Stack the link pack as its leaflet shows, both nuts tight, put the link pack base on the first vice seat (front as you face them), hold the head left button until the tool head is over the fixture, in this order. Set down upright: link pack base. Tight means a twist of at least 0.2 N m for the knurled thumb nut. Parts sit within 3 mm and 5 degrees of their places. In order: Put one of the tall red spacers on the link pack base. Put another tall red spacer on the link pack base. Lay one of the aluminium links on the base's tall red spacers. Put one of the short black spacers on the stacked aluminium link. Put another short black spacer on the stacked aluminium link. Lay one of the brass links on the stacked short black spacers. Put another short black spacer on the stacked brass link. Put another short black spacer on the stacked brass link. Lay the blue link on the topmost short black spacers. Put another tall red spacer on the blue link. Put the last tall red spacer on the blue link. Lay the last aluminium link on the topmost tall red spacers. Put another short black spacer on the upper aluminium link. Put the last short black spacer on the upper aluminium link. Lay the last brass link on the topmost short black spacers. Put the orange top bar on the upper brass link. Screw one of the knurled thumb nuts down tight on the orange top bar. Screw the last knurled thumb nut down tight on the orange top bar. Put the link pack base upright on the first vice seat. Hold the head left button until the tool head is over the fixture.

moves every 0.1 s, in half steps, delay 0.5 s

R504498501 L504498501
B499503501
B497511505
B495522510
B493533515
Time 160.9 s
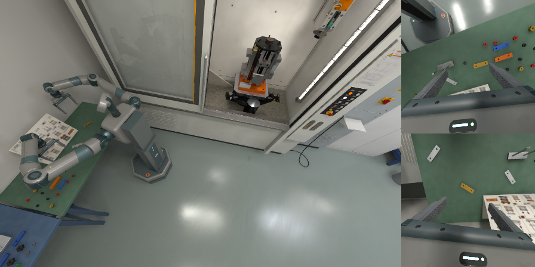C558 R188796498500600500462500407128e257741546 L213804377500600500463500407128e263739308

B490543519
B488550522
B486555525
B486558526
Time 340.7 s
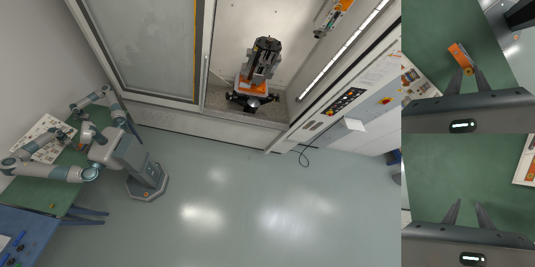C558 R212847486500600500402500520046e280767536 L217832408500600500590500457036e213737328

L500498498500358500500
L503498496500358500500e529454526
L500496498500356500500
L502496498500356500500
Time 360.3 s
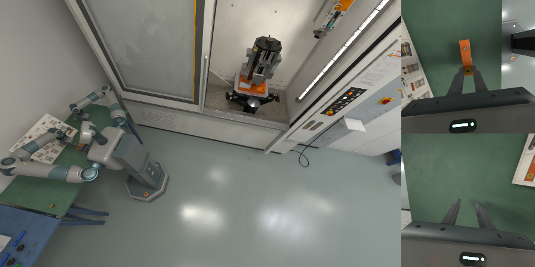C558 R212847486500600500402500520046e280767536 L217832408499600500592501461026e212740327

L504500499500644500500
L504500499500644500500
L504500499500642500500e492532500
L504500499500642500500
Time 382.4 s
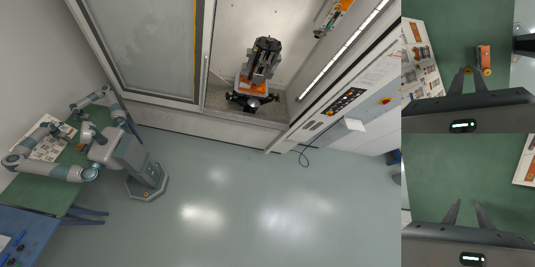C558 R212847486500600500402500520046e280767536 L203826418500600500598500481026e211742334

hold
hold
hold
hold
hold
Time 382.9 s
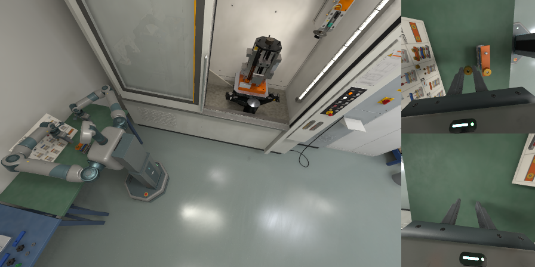C558 R212847486500600500402500520046e280767536 L203826417500600500598500481026e211742334

L518498503
L535500509
L554500517
L565500521500502500500
L571502522
L569504522
L560510518
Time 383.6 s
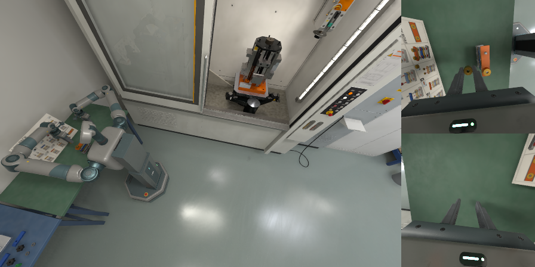C558 R212847486500600500402500520046e280767536 L204826418500600500598500481026e212741335

L546516513e503500525
L529520508
L516522503
L508516500502502500500
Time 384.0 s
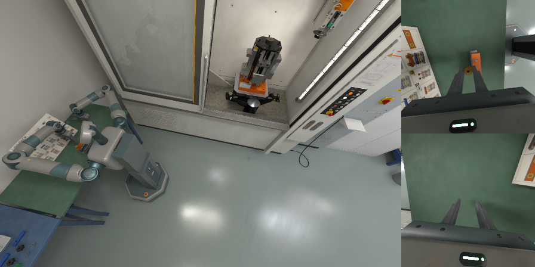C558 R212847486500600500402500520046e280767536 L215826422500600500598500480026e213740339

hold
hold
hold
L502498498
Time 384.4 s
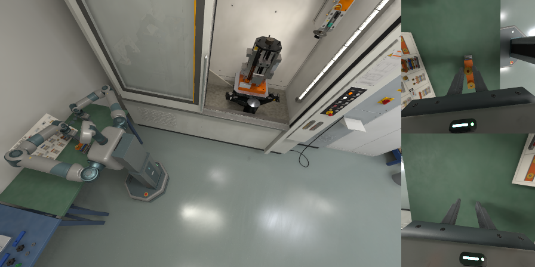C558 R212847486500600500402500520046e280767536 L220829424500600499598500480026e213740342

hold
L502498498500492500500
L502498498500454500500
L502498498500410500500
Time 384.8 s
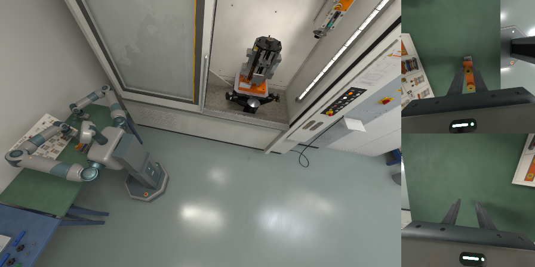C558 R212847486500600500402500520046e280767536 L221831424500600500598500479026e213741342

L502498498500374500500e516466511
L502498498500358500500
L500496498500352500500
L500496498500352500500e525454517
L501496496500350500500
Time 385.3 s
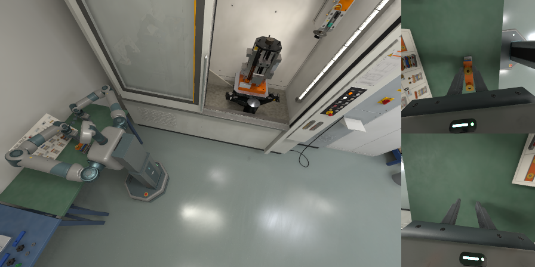C558 R212847486500600500402500520046e280767536 L221831424500600500600500499026e213739343

L503496496500350500500
L503498496500350500500
L500498498500358500500
L500502498500396500500
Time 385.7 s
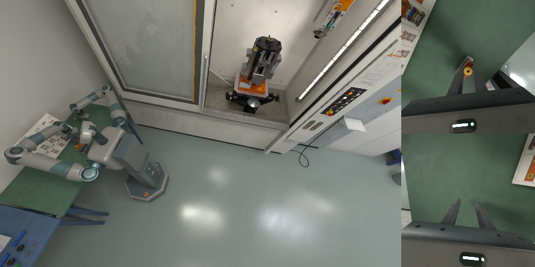C558 R212847486500600500402500520046e280767536 L221831424500600500571500570026e217732345

L502504498500446500500
L503504496500518500500
L502502498500578502500
L500502498500618500500e471546484
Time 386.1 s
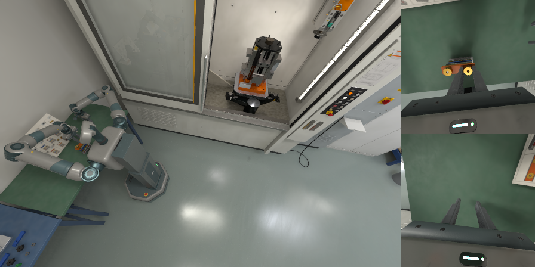C558 R212847486500600500402500520046e280767536 L221831424500600500498500600026e222724348

L500502498500636500500
L500502498500642500500
L502502498500644500500
L500502498500646500500
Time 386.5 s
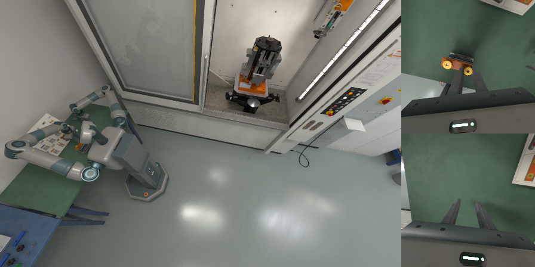C558 R212847486500600500402500520046e280767536 L221831424500600500490500600026e222724348

L500502498500646500500e473552484
L500502498500646500500
L502502498500646500500
L502502498500646500500e480546490
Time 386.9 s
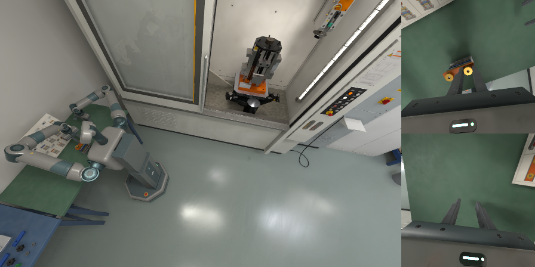C558 R212847486500600500402500520046e280767536 L221831424500600500560500580026e218731345

L500502498500648500500
L502502498500648500500
L502502498500646500500
L502502498500646500500e487540493
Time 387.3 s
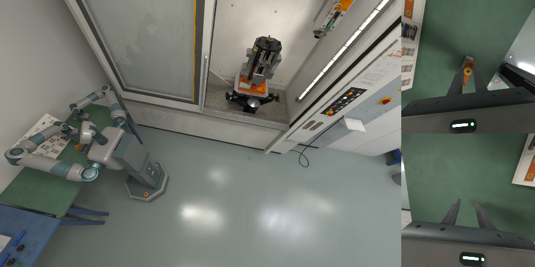C558 R212847486500600500402500520046e280767536 L221831424500600500599500513026e214739343

L502502498500646500500
L502502498500648500500
L502502498500648500500
L502502498500646500500e490536498
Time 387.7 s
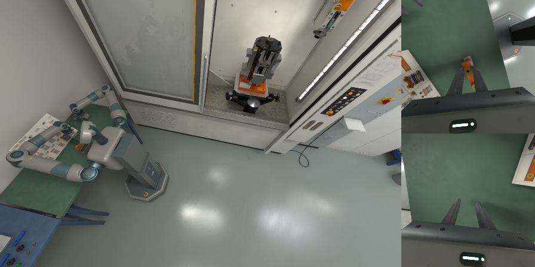C558 R212847486500600500402500520046e280767536 L221831424500600500579500439026e211745342

L500502498500646500500
L502502498500646500500
L502502498500646500500e492532498
L502502498500646500500
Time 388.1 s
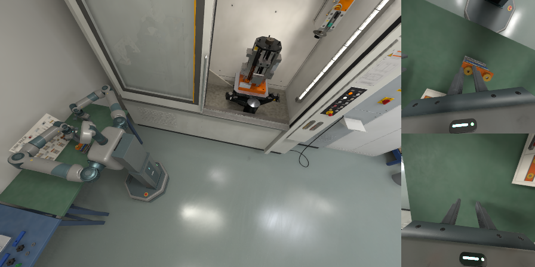C558 R212847486500600500402500520046e280767536 L221831424500600500512500401026e210750341

L502502498500640500500
L500502498500604500500
hold
hold
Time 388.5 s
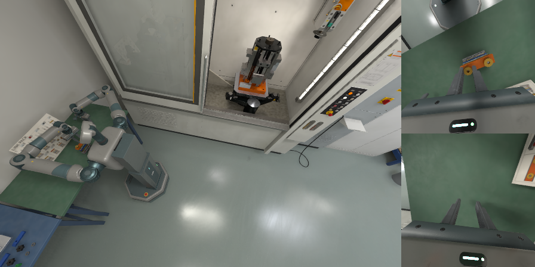C558 R212847486500600500402500520046e280767536 L221831424500600500438500422026e208755340

hold
hold
hold
L503502496500502500510
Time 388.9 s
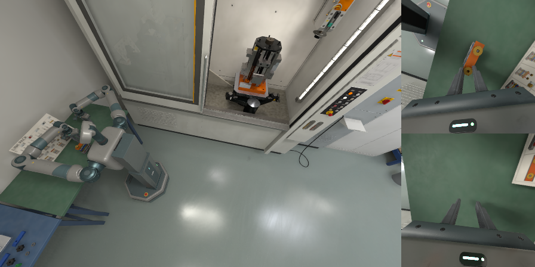C558 R212847486500600500402500520046e280767536 L221832424500600500404500472026e208758340

hold
hold
hold
L500498498500492500500
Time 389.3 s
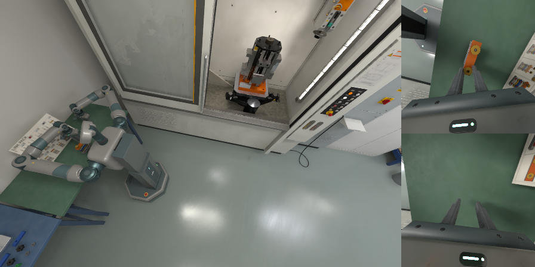C558 R212847486500600500402500520046e280767536 L221832424500600500403500475026e208758340

L500498498500456500500e502490500
L500498498500414500500
L502498498500382500500
L502498498500366500500
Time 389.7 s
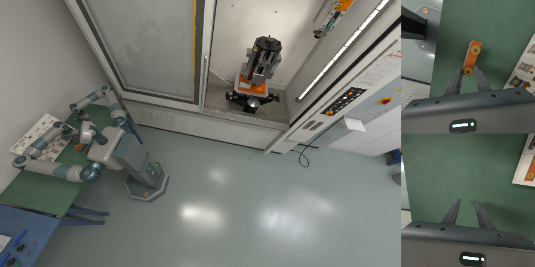C558 R212847486500600500402500520046e280767536 L221832424500600500403500476036e207759340

L502498498500360500500e506474501
L503498496500358500500
L501496496500358500500
L501498496502358500500
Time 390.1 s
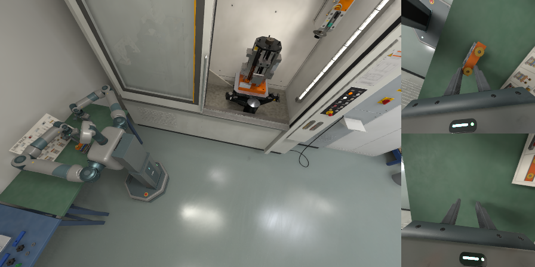C558 R212847486500600500402500520046e280767536 L220832424500600500418500443036e208756340

L500498498502356500500
L502498498500356500500e509472506
L502498498500356500500
L502496498500358500500
